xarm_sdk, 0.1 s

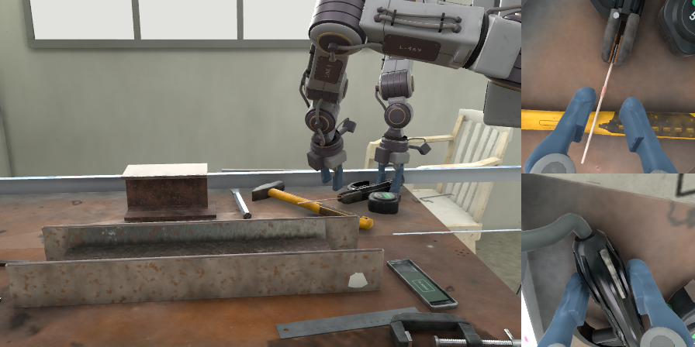R 274 -152 24, 5 7 -100, -81 59 0, 32. L 370 18 75, -2 -41 -91, -83 51 -21, 23. Base. Camera 75 1022 423, 41 -86 -31, -90 -43 0
right.set_servo_cartesian([274.0, -152.1, 24.5, 179.9, 5.0, -126.1])
right.set_gripper_position(381)
left.set_servo_cartesian([369.6, 18.4, 74.7, -167.2, -20.8, -126.2])
left.set_gripper_position(266)
base.move(0.0, 0.0, 0.0)

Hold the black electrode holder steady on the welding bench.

right.set_servo_cartesian([272.2, -151.7, 23.4, 180.2, 4.4, -124.3])
right.set_gripper_position(642)
left.set_servo_cartesian([369.4, 18.6, 74.5, -167.2, -20.8, -126.2])
base.move(-0.2, 0.0, 0.0)
